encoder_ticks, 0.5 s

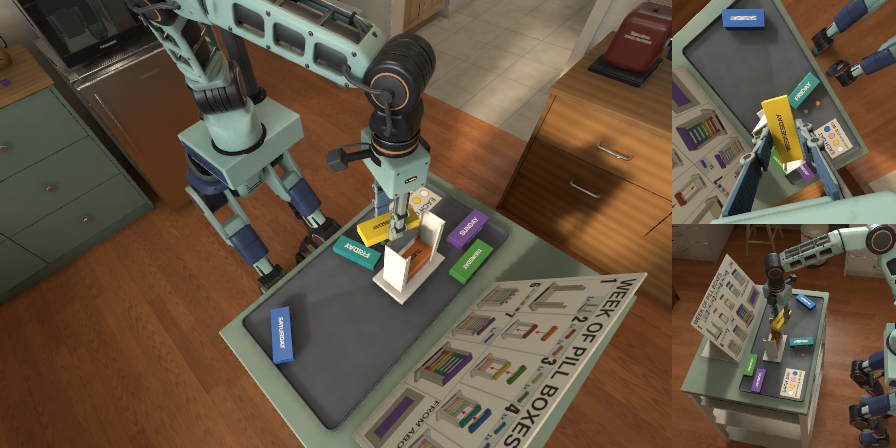R joints 38 32 52 87 -26 74 -49, 544 -20 208, 0 0 -100, -92 40 0, 39. Torso joints 325. Camera 751 -319 717, -44 37 -82, 73 68 -9
2477,2409,2637,3034,1757,2892,1486,39,325

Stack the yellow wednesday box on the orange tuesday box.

2418,2479,2679,2976,1689,2921,1340,28,326
